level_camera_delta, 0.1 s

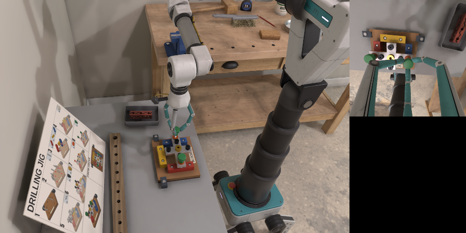R 48 831 740, 0 100 1, 25 -1 97, 24, tips 0 -17 199, 17 10 199, -16 10 199. Camera 944, 4 72 70, 100 -5 0

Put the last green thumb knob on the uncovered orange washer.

R500506500500500500485t500511496i486492495m514491495
